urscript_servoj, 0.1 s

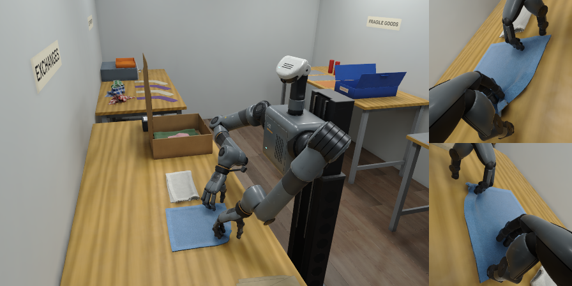R joints 42 55 -78 141 20 -70 64, 374 -6 29, -5 -2 -100, 81 59 -5, 49, tips 17 14 124, 26 79 125, 6 79 124, -15 79 121. L joints -48 137 6 134 -24 -11 124, 373 196 28, -5 3 -100, -79 61 6, 49, tips 17 -14 124, 26 -79 124, 6 -79 124, -15 -79 121. Torso joints 604. Base. Camera 691 1153 860, -23 -88 -41, -97 25 1
servoj([0.7301, 0.9627, -1.3577, 2.4646, 0.3498, -1.2291, 1.1091]) # right
rq_move(126) # right
set_thumb([0.017, 0.014, 0.124]) # right
set_index([0.026, 0.079, 0.125]) # right
set_middle([0.006, 0.079, 0.124]) # right
set_ring([-0.015, 0.079, 0.121]) # right
servoj([-0.8344, 2.3844, 0.1011, 2.3436, -0.4205, -0.1834, 2.1620]) # left
rq_move(126) # left
set_thumb([0.017, -0.014, 0.124]) # left
set_index([0.026, -0.079, 0.124]) # left
set_middle([0.006, -0.079, 0.124]) # left
set_ring([-0.015, -0.079, 0.121]) # left
set_torso([0.604])
set_base([0.000, 0.000, 0.0000])

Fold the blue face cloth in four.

servoj([0.7297, 0.9636, -1.3574, 2.4660, 0.3496, -1.2299, 1.1094]) # right
set_middle([0.006, 0.080, 0.125]) # right
set_ring([-0.015, 0.078, 0.121]) # right
servoj([-0.8327, 2.3825, 0.0974, 2.3452, -0.4216, -0.1839, 2.1607]) # left
rq_move(125) # left
set_index([0.027, -0.080, 0.124]) # left
set_ring([-0.016, -0.079, 0.122]) # left
set_base([0.000, 0.000, 0.0003])
